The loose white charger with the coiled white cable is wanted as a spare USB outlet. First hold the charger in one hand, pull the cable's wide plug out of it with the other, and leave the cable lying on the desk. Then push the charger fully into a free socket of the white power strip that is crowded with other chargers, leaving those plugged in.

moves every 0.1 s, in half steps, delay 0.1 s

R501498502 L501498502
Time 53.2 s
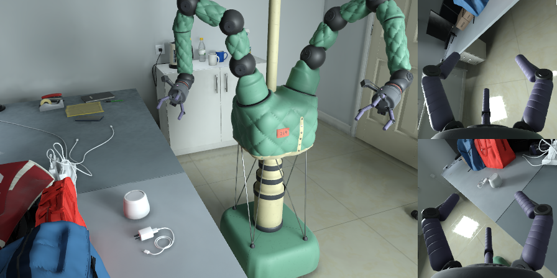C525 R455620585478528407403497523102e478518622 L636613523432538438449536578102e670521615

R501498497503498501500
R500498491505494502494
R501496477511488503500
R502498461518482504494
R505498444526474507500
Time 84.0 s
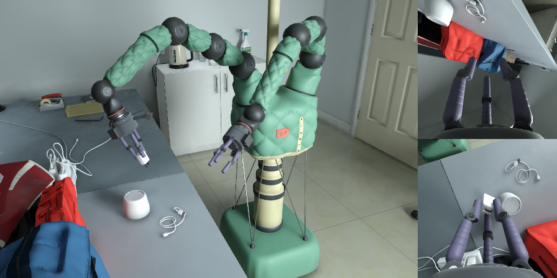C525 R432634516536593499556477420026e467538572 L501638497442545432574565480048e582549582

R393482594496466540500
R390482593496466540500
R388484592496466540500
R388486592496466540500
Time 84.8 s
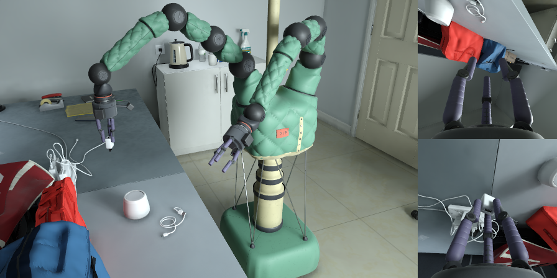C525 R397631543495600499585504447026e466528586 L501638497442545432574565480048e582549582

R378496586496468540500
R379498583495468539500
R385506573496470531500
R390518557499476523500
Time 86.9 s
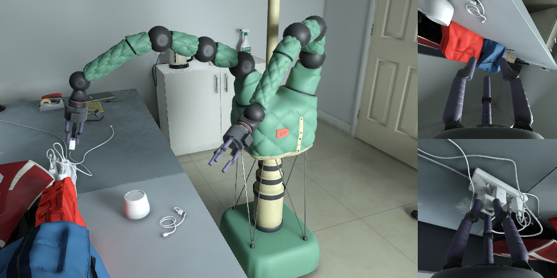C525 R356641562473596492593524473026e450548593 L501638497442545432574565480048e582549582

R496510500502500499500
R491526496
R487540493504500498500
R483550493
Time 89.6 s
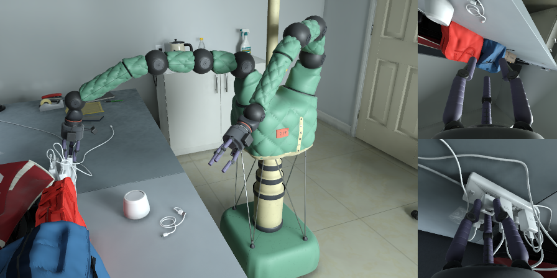C525 R350659560474596494594523474026e445571591 L501638497442545432574565480048e582549582

R501508502
R504512503
R504510503
R504508503
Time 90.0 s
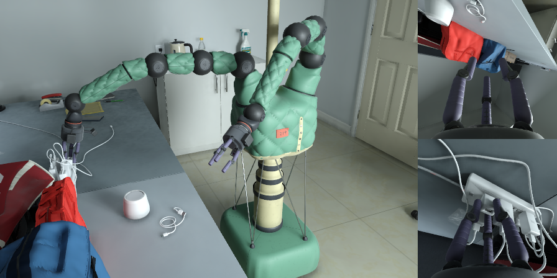C525 R350661560474596494594523474026e445574591 L501638497442545432574565480048e582549582

R504508503
hold
R504506503499500498500
hold
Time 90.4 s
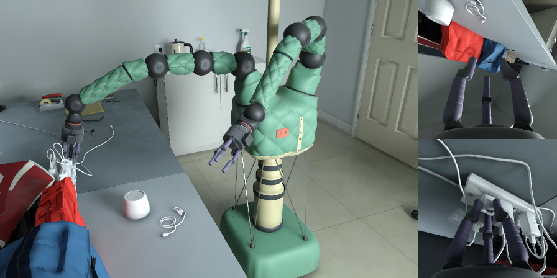C525 R350662560474596494594524474026e444574591 L501638497442544432574565480048e582549582

hold
R505506504
hold
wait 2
R504504503
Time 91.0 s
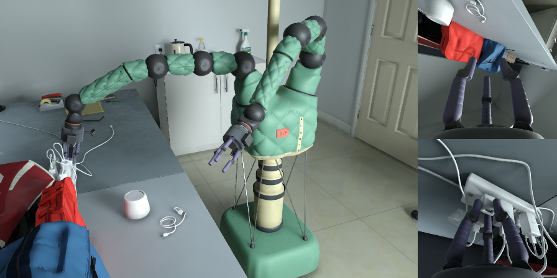C525 R350662560474596493594523474026e444575591 L501638497442545432574565480048e582549582

R504500503
R504498503
R504496503500502500500
R504496503500502500510
R504496503500502500506
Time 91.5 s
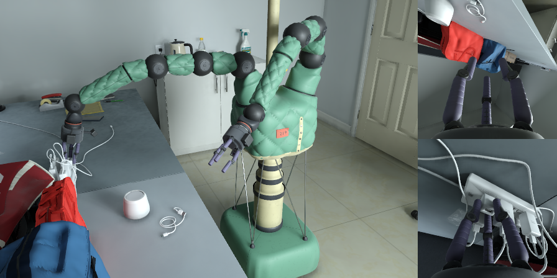C525 R350662560475596494594523473026e444575591 L501638497442545432574565480048e582549582

hold
hold
R504494503
R504490503
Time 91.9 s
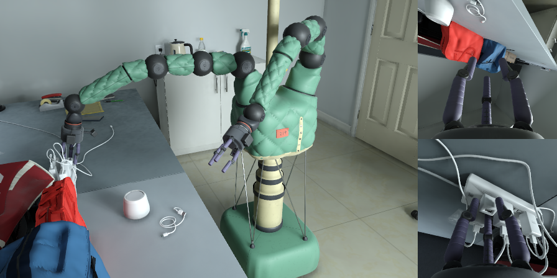C525 R350662560475597494594523473035e444575591 L501638497442545432574565480048e582549582

R505486504
R507480505
R510476506
R511472508499500503500
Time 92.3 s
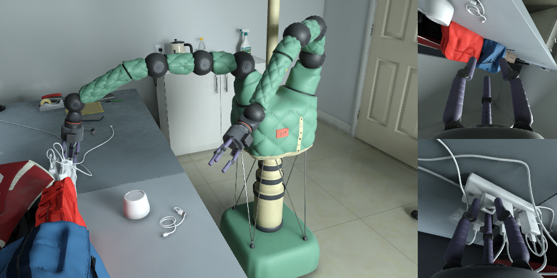C525 R350661560475597494594523473032e445574591 L501638497442545432574565480048e582549582

R513476511498498505500
R513484516497498508500
R514490518496498509500
R511496517
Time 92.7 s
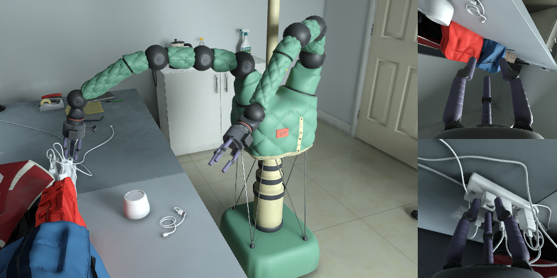C525 R351658561472596493593525473032e446566591 L501638497442545432574565480048e582549582

R510498515497500506500
hold
hold
hold
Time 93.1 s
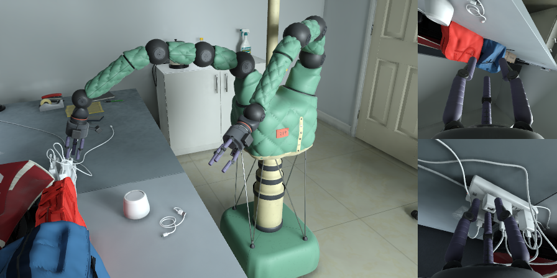C525 R353658563469595491592528473032e447561593 L501638497442545432574565480048e582549582

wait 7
R501498502
R501502502
R499506503
R498510501501500502500
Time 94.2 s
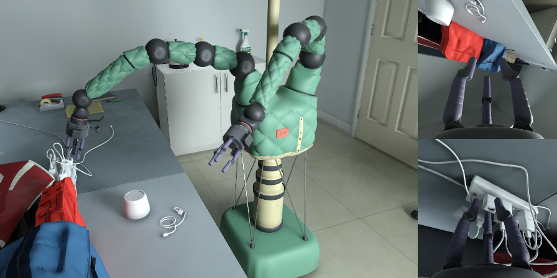C525 R353658563469595491592528473032e447560593 L501638497442545432574565480048e582549582

R496512500
R493512499
R493516499
R494522501
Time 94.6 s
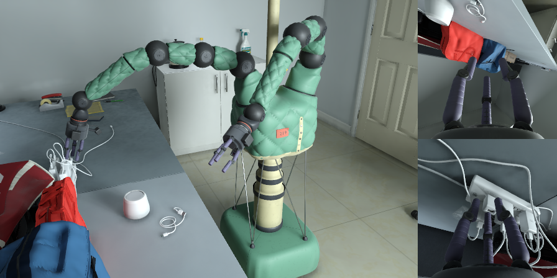C525 R351659563468594491592529473032e446562592 L501638497442544432574565480048e582549582

R497530504
R503538505
R508542507
R517552507
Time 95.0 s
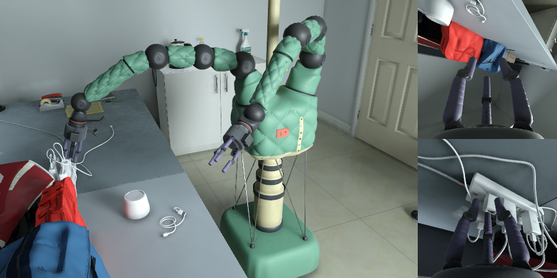C525 R349661562466594491591530473033e445566592 L501638497442545432574565480048e582549582

R522560509
R525568509
R526570511
R525566509
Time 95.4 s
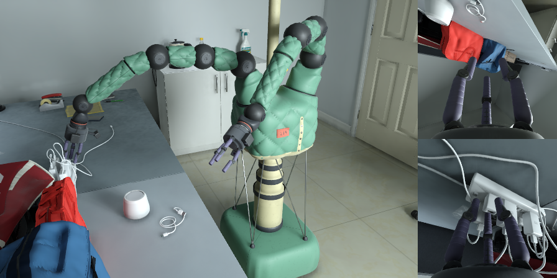C525 R349662562464593490591532472034e445566592 L501638497442544432574565480048e582549582

R528566510
hold
L498498501
hold
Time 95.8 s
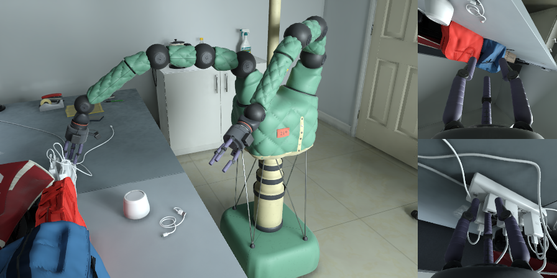C525 R349663562462592489590534472034e445566593 L501638497442544432574565480048e581550582

hold
R525558509
R522550509507498487500
R517536507504500491500
R513518504504500495500
R512498505501500497500
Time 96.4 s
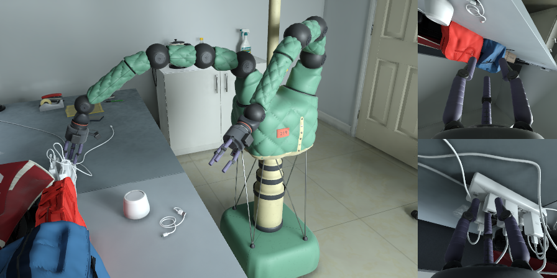C525 R349663562462592489590534472033e445566593 L501638497442544432574565480048e581550582

R514478506502500499500
R520456508
R528434510
R528412510
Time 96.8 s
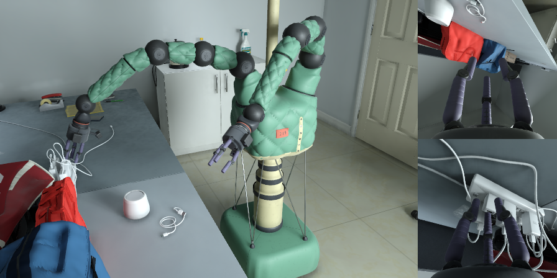C525 R351660563462592489590534472032e447561593 L501638497442545432574565480048e582549582

R536410513498500501508
R535404516497500506500
R532394517495500512528
R526388520494500519500
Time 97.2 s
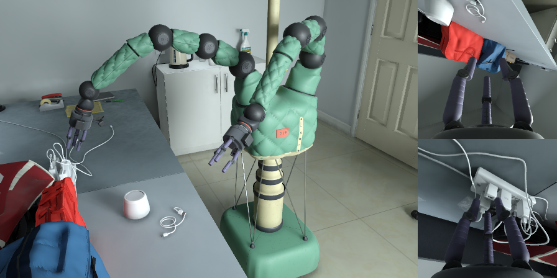C525 R355646564460591488589536472033e451547594 L501638497442545432574565480048e582549582

R522390520491500522526
R515408517491500522500
R512432514493500517500
R507460510497498511500
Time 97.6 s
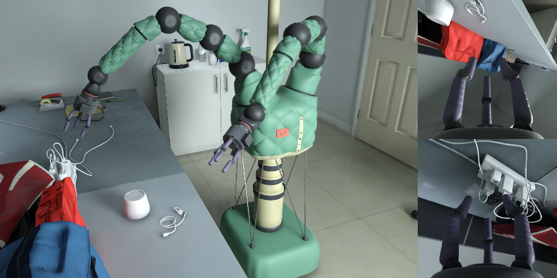C525 R358631567450585485584545470062e459532597 L501638497442544432574565480048e582549582

R503478505
hold
hold
hold
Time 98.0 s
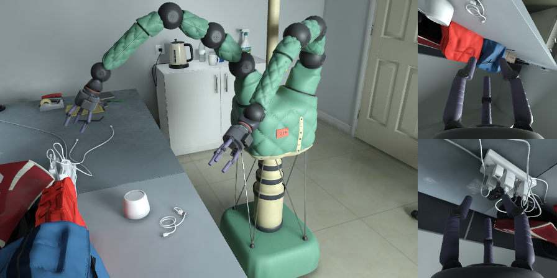C525 R359627567447583484583547470062e462528598 L501638497442545432574565480048e582549582

hold
hold
hold
hold
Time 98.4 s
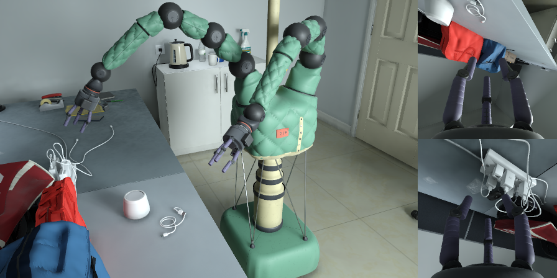C525 R359627567447583484583547470062e462528598 L501638497442545432574565480048e582549582

hold
hold
